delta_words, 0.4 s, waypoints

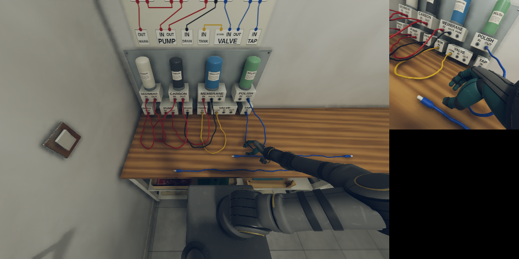R 293 649 361, -46 87 15, -5 -20 98, 26, tips 13 20 104, 20 59 105, 5 59 105. Base. Head 0 52. Camera 1539, 0 79 62, 100 0 0

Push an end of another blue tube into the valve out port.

R right 4 down 22 near 9 cw 2 tipleft 1 close 1t500500500i500500500m500500500
